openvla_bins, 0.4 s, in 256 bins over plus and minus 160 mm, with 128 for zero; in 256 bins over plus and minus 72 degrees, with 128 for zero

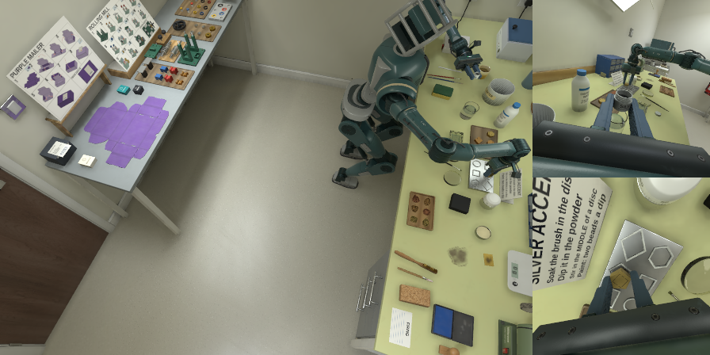R 1031 -21 1439, 8 47 88, -95 29 -7, 31. L 1030 -497 1540, 12 90 -42, -99 14 2, 24. Base. Camera 2184, -8 -47 -88

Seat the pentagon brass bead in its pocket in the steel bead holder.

129 132 136 128 128 128 60 128 128 128 128 128 128 0 128 128 128
